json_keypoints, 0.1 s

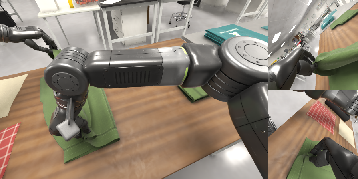R 303 203 72, 9 -21 -97, -41 88 -23, 2, tips 13 34 125, 22 50 126, 4 51 127, -13 48 122, -28 49 110. L 613 465 156, 35 -17 -92, -65 66 -37, 0, tips 21 -45 122, 22 -62 125, 3 -49 126, -12 -49 122, -28 -51 110. Base. Head 9 36. Camera 190 17 420, 66 12 -75, 14 -99 -3
{"right": {"points": [291.3, 228.3, 188.6, 307.1, 193.7, 74.3, 298.2, 212.7, 69.4], "thumb": [13.3, 33.7, 124.7], "index": [21.6, 49.8, 125.5], "middle": [3.8, 50.8, 126.5], "ring": [-12.9, 48.5, 122.0], "little": [-28.0, 48.8, 109.6]}, "left": {"points": [571.0, 485.5, 266.9, 606.5, 471.4, 152.8, 619.5, 458.2, 160.2], "thumb": [20.9, -45.3, 121.9], "index": [21.9, -62.2, 124.9], "middle": [3.2, -48.5, 126.0], "ring": [-12.4, -49.1, 122.1], "little": [-27.5, -50.8, 109.5]}, "base": [0.0, 0.0, 0.000], "head": [0.149, 0.620]}

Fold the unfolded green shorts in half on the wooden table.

{"right": {"points": [288.4, 234.4, 182.6, 305.1, 197.8, 69.1, 296.9, 215.3, 64.0], "thumb": [20.6, 77.1, 101.0], "index": [17.8, 25.7, 113.1], "middle": [4.9, 36.3, 118.9], "ring": [-12.4, 47.1, 122.0], "little": [-28.0, 48.7, 109.5]}, "left": {"points": [559.9, 503.1, 241.8, 598.8, 484.8, 129.3, 611.6, 471.9, 137.6], "thumb": [20.4, -76.8, 101.6], "index": [20.2, -41.8, 116.4], "middle": [5.6, -35.7, 118.8], "ring": [-12.4, -49.8, 122.0], "little": [-27.4, -51.6, 109.5]}, "base": [0.1, -0.2, 0.001], "head": [0.147, 0.620]}
